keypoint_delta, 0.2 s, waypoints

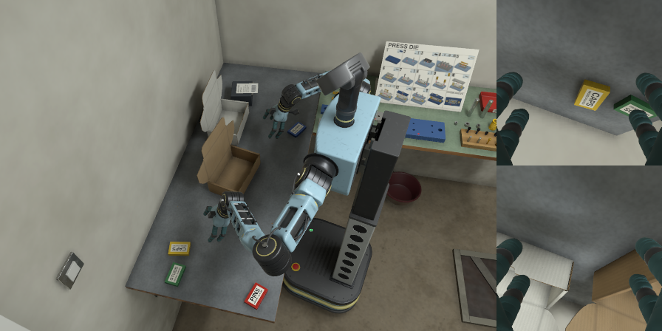R 25 1336 1249, -41 91 5, 20 14 -97, 94, tips 19 -55 131, 19 55 131, -19 55 131, -19 -55 131. L -223 1342 735, -45 89 5, 20 16 -97, 95, tips 19 55 131, 19 -55 131, -19 -55 131, -19 55 131. Base. Camera 1462, -5 79 61, 100 6 0

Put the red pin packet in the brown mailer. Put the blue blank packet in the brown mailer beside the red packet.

R518501525507512485549509497t500501500i500500500m500501500r500500500 L526500449546510496502511483t500499500i500501501m500500500r500500500 B500500500
